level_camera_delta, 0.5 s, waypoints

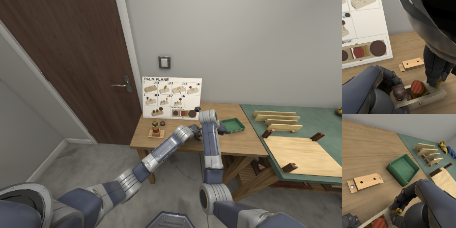R 257 565 425, 0 100 1, 88 0 48, 7, tips 17 36 123, 24 56 124, 7 60 125, -10 42 56, -22 42 51. L 177 598 429, 53 85 -1, -3 1 -100, 32, tips 15 -23 124, 24 -70 125, 7 -70 125, -10 -43 56, -22 -42 51. Base. Head 6 43. Camera 626, 0 68 73, 100 0 0

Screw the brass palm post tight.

R500500499499431500505t500497500i500502500m500502500r501500500l501499500 L499503500500499500485t504467488i498517495m499515495r500500500l500500500 B500500500 E500500
